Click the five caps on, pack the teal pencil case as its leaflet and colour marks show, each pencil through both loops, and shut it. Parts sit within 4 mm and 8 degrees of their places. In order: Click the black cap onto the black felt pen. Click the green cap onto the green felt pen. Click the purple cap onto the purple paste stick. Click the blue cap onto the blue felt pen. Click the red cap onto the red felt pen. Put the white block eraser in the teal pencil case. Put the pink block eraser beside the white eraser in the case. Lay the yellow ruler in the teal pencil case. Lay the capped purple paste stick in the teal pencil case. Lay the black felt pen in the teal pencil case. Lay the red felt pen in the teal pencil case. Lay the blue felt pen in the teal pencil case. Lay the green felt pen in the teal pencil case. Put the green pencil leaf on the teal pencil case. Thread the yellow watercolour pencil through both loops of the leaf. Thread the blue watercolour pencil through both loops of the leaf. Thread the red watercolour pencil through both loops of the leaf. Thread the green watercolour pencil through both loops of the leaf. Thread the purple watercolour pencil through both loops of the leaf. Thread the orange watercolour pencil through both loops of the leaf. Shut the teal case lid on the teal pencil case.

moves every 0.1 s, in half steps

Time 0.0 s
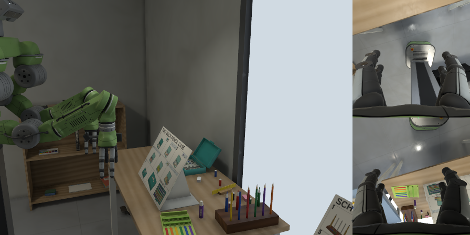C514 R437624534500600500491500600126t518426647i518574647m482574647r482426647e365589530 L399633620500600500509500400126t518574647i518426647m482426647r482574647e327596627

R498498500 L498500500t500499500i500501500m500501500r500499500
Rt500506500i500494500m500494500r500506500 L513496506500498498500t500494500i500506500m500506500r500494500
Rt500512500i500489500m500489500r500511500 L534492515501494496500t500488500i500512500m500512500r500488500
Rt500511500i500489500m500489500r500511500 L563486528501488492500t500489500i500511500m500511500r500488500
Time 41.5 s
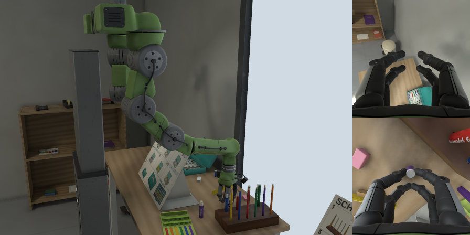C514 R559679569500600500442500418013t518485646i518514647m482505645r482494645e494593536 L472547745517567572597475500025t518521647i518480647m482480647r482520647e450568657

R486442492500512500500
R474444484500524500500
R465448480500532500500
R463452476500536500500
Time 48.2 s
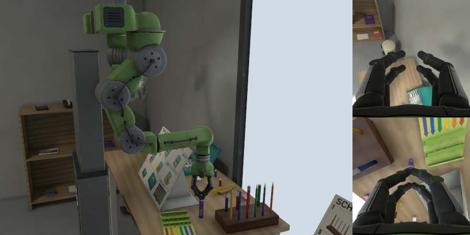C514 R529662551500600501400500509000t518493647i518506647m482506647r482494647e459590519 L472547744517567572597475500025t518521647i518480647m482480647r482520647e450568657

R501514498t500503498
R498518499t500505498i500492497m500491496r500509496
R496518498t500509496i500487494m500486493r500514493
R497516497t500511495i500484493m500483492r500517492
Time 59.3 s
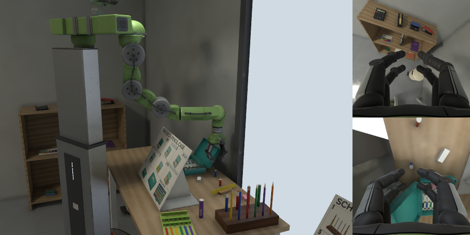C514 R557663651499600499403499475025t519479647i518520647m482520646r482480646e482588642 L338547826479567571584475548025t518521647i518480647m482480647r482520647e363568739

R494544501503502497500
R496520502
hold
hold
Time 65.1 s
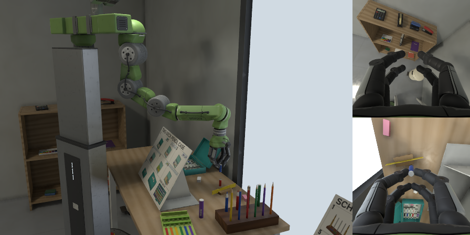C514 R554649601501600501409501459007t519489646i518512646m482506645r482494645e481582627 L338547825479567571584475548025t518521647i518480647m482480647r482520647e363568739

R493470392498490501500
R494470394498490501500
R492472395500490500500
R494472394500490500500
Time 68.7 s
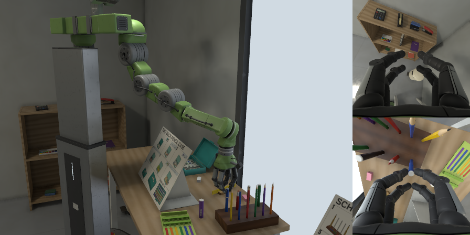C514 R552652546500600500418500443011t519487646i518514647m482508646r482493646e496570596 L339547825479567571584475548025t518521647i518480647m482480647r482520647e363568739

Rt500498500i500503500m500503500r500497500
Rt500495500i500506500m500509500r500491500
Ri500505500m500509501r500491501
Ri500502500m500507501r500493501
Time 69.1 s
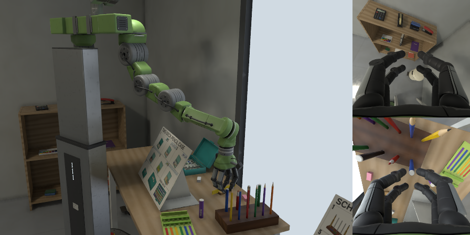C514 R552652546500600500418500443020t519482646i518519646m482515646r482485646e496570596 L339547825479567571584475548025t518521647i518480647m482480647r482520647e363568739

Rm500504501r500496501
hold
hold
R497486499t500505500i500496500m500495500r500505500
R497474497
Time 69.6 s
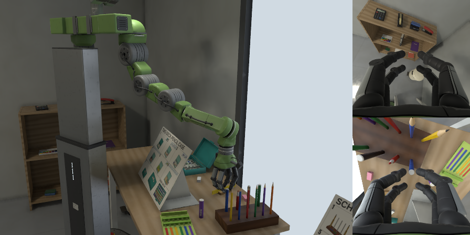C514 R552650546500600500418500443016t519484646i518517646m482516647r482484647e496569596 L339547825479567571584475548025t518521647i518480647m482480647r482520647e363568739

R497470497i500496500m500495500r500505500
R496476500t500505500i500496500m500495500r500505500
Ri500496500m500495500r500505500
R498498501t500504500i500496500m500495500r500505500
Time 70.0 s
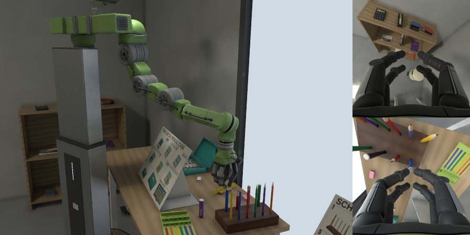C514 R551647546500600500418500443006t519490646i518512646m482510647r482490647e495569597 L339547825479567571584475548025t518521647i518480647m482480647r482520647e363568739

R498504501t500505500i500496500m500495500r500505500
Ri500496500m500495500r500505500
Rt500504500i500496500
Ri500496500
Rt500501500i500499500m500497499r500503499
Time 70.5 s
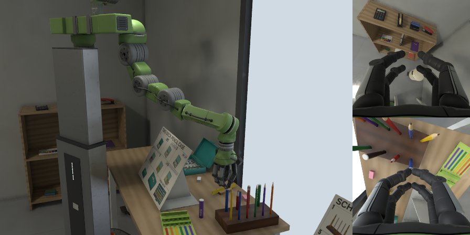C514 R551647546500600500418500443000t519494647i518508647m482507648r482493648e496569597 L339547825479567571584475548025t518521647i518480647m482480647r482520647e363568739

Rt500504498i500494497m500491496r500509496
R498502501t500508496i500489494m500486493r500514493
R498508501i500490495m500487494r500513494
R498514501t500503498i500496498m500493497r500507497
R497516499t500503499i500496499
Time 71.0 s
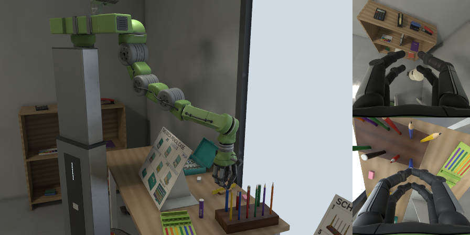C514 R552648546500600500418500443000t519495646i518507646m482506647r482494647e496569596 L339547825479567571584475548025t518521647i518480647m482480647r482520647e363568739

R496516502t500505498i500492497m500489496r500511496
R494512502503500501500t500506498i500491497m500488495r500511495
Rt500507497i500489495m500487494r500513494
R496512502i500488495m500486493r500514493
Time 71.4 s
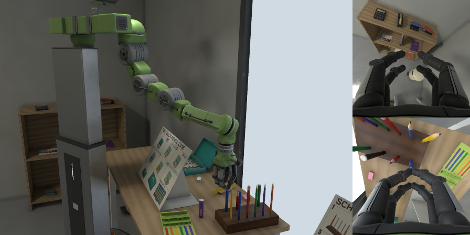C514 R552649545501600500418501443000t519496646i518508646m482506647r482494647e496569596 L338547826479567571584475548025t518521647i518480647m482480647r482520647e363568739

Rt500508496i500486494m500485492r500515492
Rt500509496i500485493m500484492r500517492
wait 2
E507499
E529496
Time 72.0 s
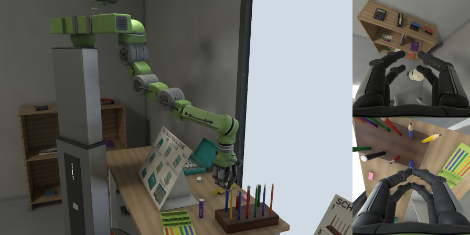C514 R552649545501600500418501443000t519496646i518508646m482505647r482495647e496569596 L338547826479567571584475548025t518521647i518480647m482480647r482520647e363568739

E561493
E597489
E625486
E641483
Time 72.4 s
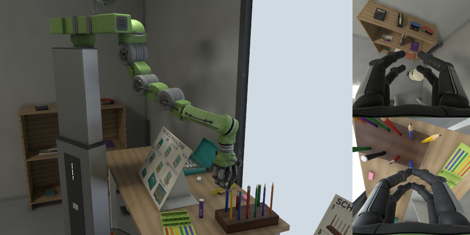C514 R552649545501600500418501443000t519496646i518508646m482505647r482495647e496569596 L338547826479567571584475548025t518521647i518480647m482480647r482520647e363568739

E642483
Rm500485492r500516492 E628485
E601488
Rr500515492 E564493
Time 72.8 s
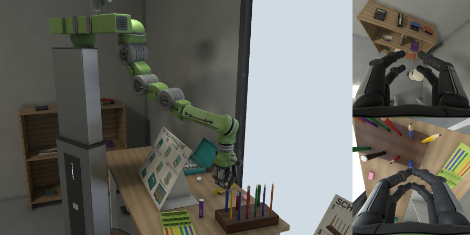C514 R552649545501600500418501443000t519496646i518508646m482505647r482495647e496569596 L338547826479567571584475548025t518521647i518480647m482480647r482520647e363568739

hold
Rm500486492r500514492
hold
Rm500487492r500513492
hold
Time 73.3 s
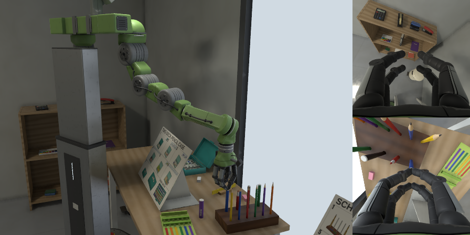C514 R552649545501600500418501443000t519496646i518508646m482506646r482495646e496569596 L338547826479567571584475548025t518521647i518480647m482480647r482520647e363568739

Rm500488493r500512493
R495508504i500486493
R495490504t500503497i500491495m500495496r500505496
R496470509502502501500t500492500i500503499m500509500r500491500
R504464541496508499500t500484500i500512500m500519501r500481501
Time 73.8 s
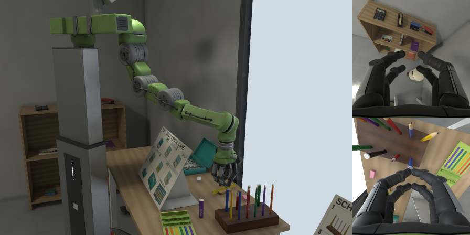C514 R552645547501600500417501444001t519491645i518508645m482509645r482491645e495569597 L339546825479567571584475548025t518521647i518480647m482480647r482520647e363568739

R506478581492516497500t500485501i500515502m500519502r500481502
R506496610489520498500i500511502m500512502r500487502
R506504617488522497500i500505501m500504501r500496501
R510514619488522497500m500499500
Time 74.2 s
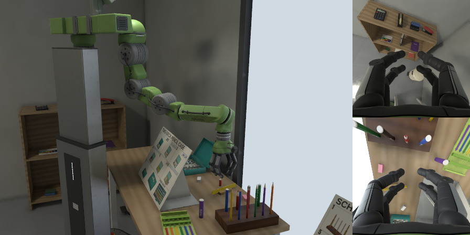C514 R553644568503600491410499456026t519479646i518521647m482524647r482475647e488577613 L338547826479567571584475548025t518521647i518480647m482480647r482520647e363568739

R510520615488522497500r500502500
R510528612489520498500
R509534609491520496500t500501500m500498500r500502500
R509540606491520496500
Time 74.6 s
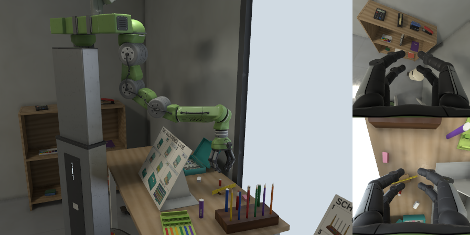C514 R556650591503598483405498470026t519479646i518521647m482522647r482477647e482584626 L339547826479567571584476548025t518521647i518480647m482480647r482520647e363568739

R510544605489520495500i500499500r500501500
R509548602489518495500r500501500
R508552601491518496500
R508554596491518496500m500499500r500501500
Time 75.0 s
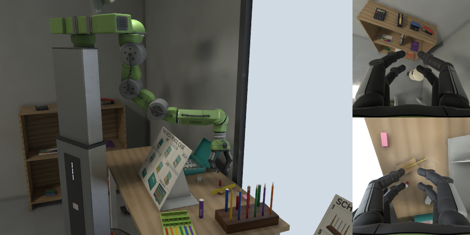C514 R558660612503597474401498484025t519480646i518520647m482522647r482478647e480589635 L338547826479567571584475548025t518521647i518480647m482480647r482520647e363568739

R509554592492518494500r500501500
R507542569493514496500
R504528548497508498500
R501514524499504497500
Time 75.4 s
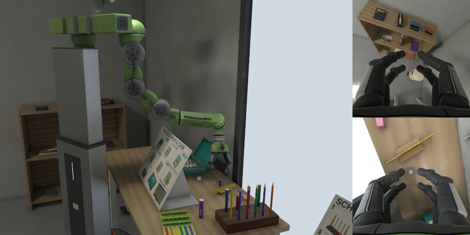C514 R559668625502595469400500492025t519480646i518520647m482521647r482479647e483590640 L339547826479567571584475548025t518521647i518480647m482480647r482520647e363568739

hold
hold
R499498497
hold
hold
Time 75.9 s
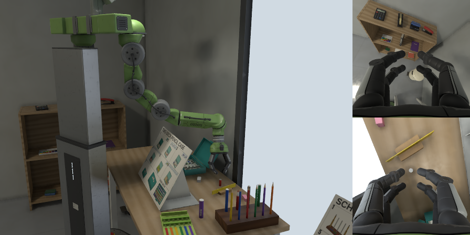C514 R559669625503595469400501493025t519480646i518520647m482521647r482479647e482591640 L338547826479567571584475548025t518521647i518480647m482480647r482520647e363568739

hold
hold
hold
R499500497
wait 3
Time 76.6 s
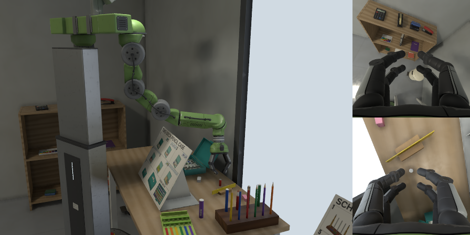C514 R559669625503595469400501492025t519480646i518520647m482521647r482479647e483591640 L338547826479567571584475548025t518521647i518480647m482480647r482520647e363568739

R499524497499500502500
R499548497
R498556499
R500544500
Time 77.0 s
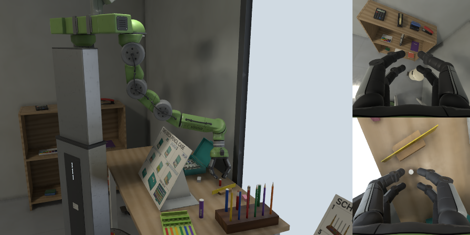C514 R559676625502595469400499493025t519480646i518520647m482521647r482479647e485591640 L338547826479567571584475548025t518521647i518480647m482480647r482520647e363568739

R500526500
hold
hold
R497498498
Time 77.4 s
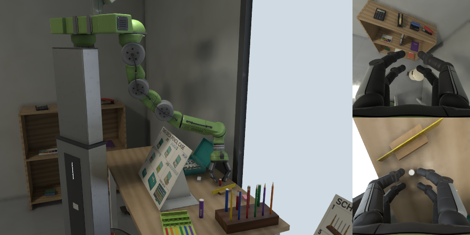C514 R559680625502595469400500493025t519480646i518520647m482521647r482479647e487592641 L339547826479567571584475548025t518521647i518480647m482480647r482520647e363568739

hold
hold
hold
Rt500504500i500494500m500495500r500505500
hold
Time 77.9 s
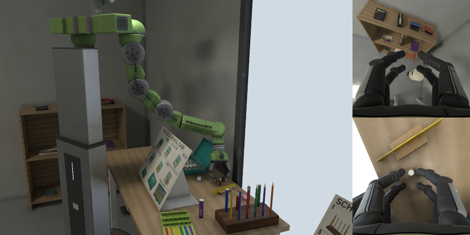C514 R559680625502595469400500493020t519482646i518518647m482519647r482481647e486592640 L339547826479567571584475548025t518521647i518480647m482480647r482520647e363568739

Rt500504500i500494500m500495500r500506500
Rt500504500i500494500m500495500r500506500
Rt500504500i500494500m500495500r500506500
Rt500504501i500494500m500495500r500506500
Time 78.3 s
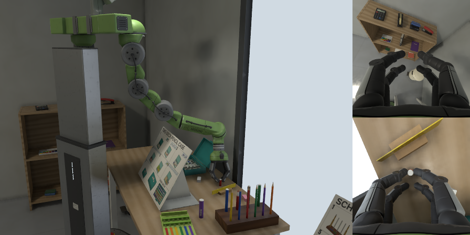C514 R559680625502595469400500493010t519486647i518512647m482513647r482488647e486592640 L338547826479567571584475548025t518521647i518480647m482480647r482520647e363568739

Rt500499500i500498499m500495500r500506500
Rt500499500m500495500r500506500
Rm500495500r500505500
Rt500501499r500502499
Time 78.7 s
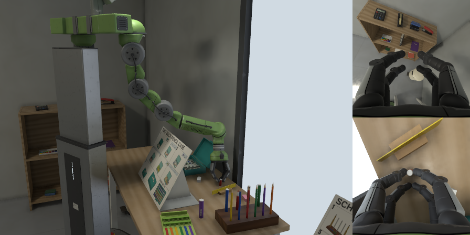C514 R559680625502595469400500493010t519485647i518511647m482508647r482494647e486592640 L339547826479567571584475548025t518521647i518480647m482480647r482520647e363568739

Rt500506498i500493498m500495497r500506497
Rt500509496i500487495m500489494r500511494
Rt500511496i500484493m500486493r500515493
Rr500514493
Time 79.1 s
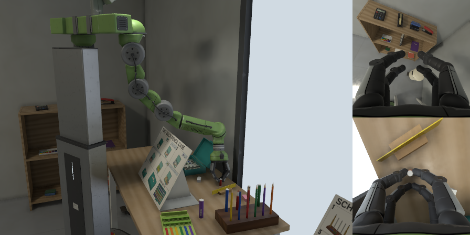C514 R559680625502595469400500493006t519487646i518509646m482506646r482495646e486592640 L338547826479567571584475548025t518521647i518480647m482480647r482520647e363568739

Rt500508497i500487494m500489495r500511494
Rt500505499i500492497m500494498r500507497
Rt500504499i500493498m500495498r500505498
hold
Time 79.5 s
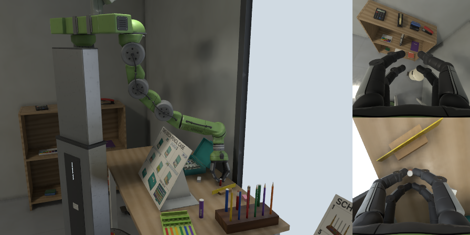C514 R559680625502595469400500493007t519487647i518510647m482507646r482495646e486592640 L339547826479567571584475548025t518521647i518480647m482480647r482520647e363568739

Ri500493497
R499486497
R499462497
R507440483502496501500
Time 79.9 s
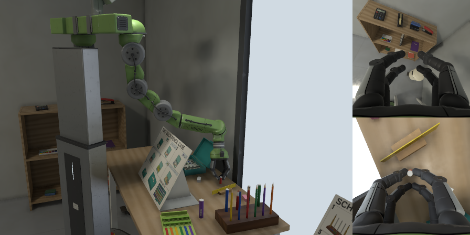C514 R559675625502595469400500492007t519486647i518510647m482507646r482495646e485592640 L339547826479567571584475548025t518521647i518480647m482480647r482520647e363568739

R516424458505488503500t500505498i500492497m500494497r500507497
R524422434507480504500t500506497i500491496m500493496r500508496
R527428415508474503500t500507497i500489495m500491496r500510495
R526442402508472503500t500508497i500488495m500490496r500511495
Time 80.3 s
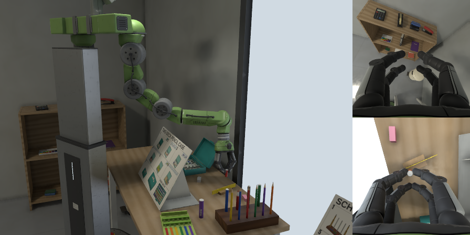C514 R564660611505597474403499477006t519487646i518509646m482507646r482495646e485588636 L338547826479567571584475548025t518521647i518480647m482480647r482520647e363568739

R524452396506472502500t500507497i500489495m500491496r500509495
R519458392504472501500t500508497i500488495m500490495r500510495
R512458391501472498500t500506498i500489496m500491496r500509496
R505458391499472497500t500504499i500493497m500495498r500505498
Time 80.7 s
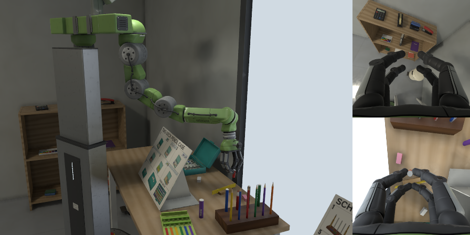C514 R568652589509597479409500458006t519487646i518509647m482507646r482495646e489584627 L339547825479567571584475548025t518521647i518480647m482480647r482520647e363568739

R498456391499472497500
R491458391498472496500
R487460389495472497500t500505498r500506497
R481472391493474496500r500506498
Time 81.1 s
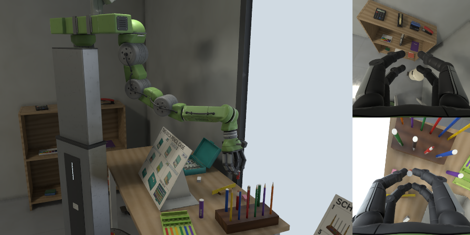C514 R567644567516597479419500441007t519486647i518509646m482507646r482495646e490580618 L339547826479567571584475548025t518521647i518480647m482480647r482520647e363568739

R477484394493476496500
R474496409492480497500r500506497
R480500432494484498500
R486502460497490498500t500506497i500491496m500492496r500508496
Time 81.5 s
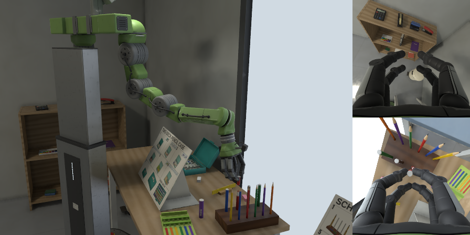C514 R563643550520595478428500431007t519486647i518509646m482507646r482495646e489579610 L339547825479567571584475548025t518521647i518480647m482480647r482520647e363568739

Rt500505498i500493497m500495498r500505498
hold
hold
hold
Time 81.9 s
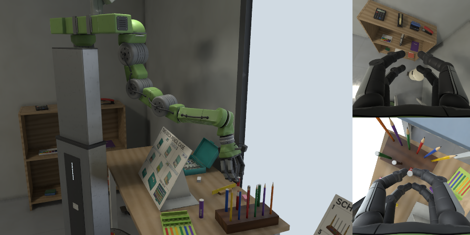C514 R563643549521595478428500430007t519486646i518509646m482507646r482495646e488579609 L339547825479567571584475548025t518521647i518480647m482480647r482520647e363568739

hold
R498500499
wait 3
R499512497498500499500
R499526494
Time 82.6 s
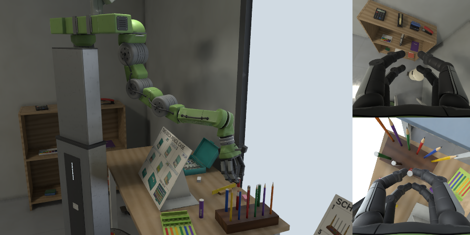C514 R563645549521595477428499430007t519486646i518509646m482507646r482495646e488579609 L339547825479567571584475548025t518521647i518480647m482480647r482520647e363568739

R498532496499500497500
R498528499
R498530499
R498530499
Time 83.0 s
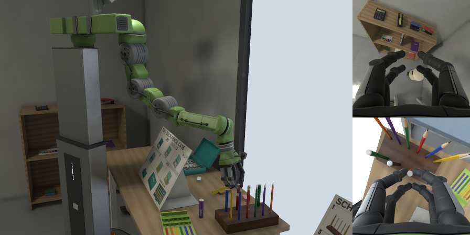C514 R563651548522595477428500430007t519486646i518509646m482507646r482495646e488580609 L339547825479567571584475548025t518521647i518480647m482480647r482520647e363568739

R497522501
hold
hold
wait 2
Rt500503499i500495498m500496498r500504498
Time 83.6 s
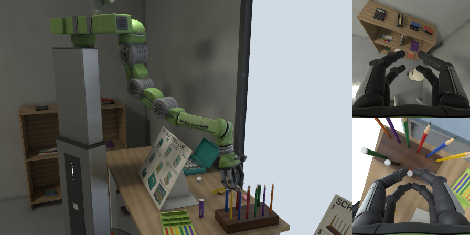C514 R563653548522595477428500430007t519486646i518509646m482507646r482495646e489581609 L339547825479567571584475548025t518521647i518480647m482480647r482520647e363568739

Rt500501499i500498499m500499499r500501499
Rt500499500i500501500m500501500r500499500
Rt500499500i500501500m500501500r500499500
Rt500498500i500502500m500502500r500498500
